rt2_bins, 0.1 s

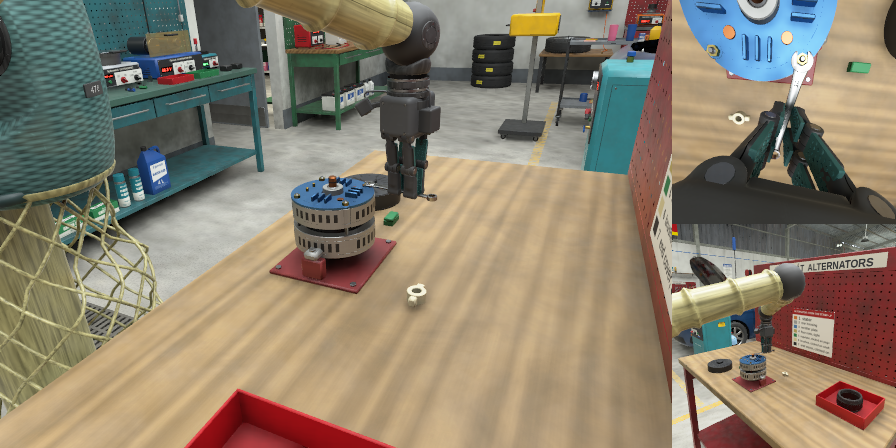R 841 -216 150, 0 1 -100, 55 84 1, 11. Camera 802 -954 424, -10 90 -42, 100 9 -4

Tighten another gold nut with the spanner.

0 127 127 128 128 127 124 254
